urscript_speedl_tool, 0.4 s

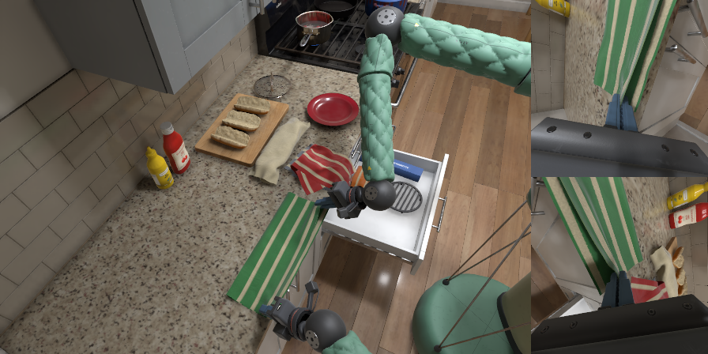R 99 906 636, -72 61 33, -50 -78 37, 2. L -75 908 307, -66 61 43, 53 79 -30, 2. Base. Camera 1366, -6 76 64, 100 8 0

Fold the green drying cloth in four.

speedl(in_tool([0.000, 0.000, 0.000, 0.00, 0.00, 0.00]), a=5) # right
rq_move(255) # right
speedl(in_tool([-0.001, 0.008, -0.009, 0.00, 0.00, 0.00]), a=5) # left
rq_move(253) # left
set_base([0.000, 0.000, 0.000])
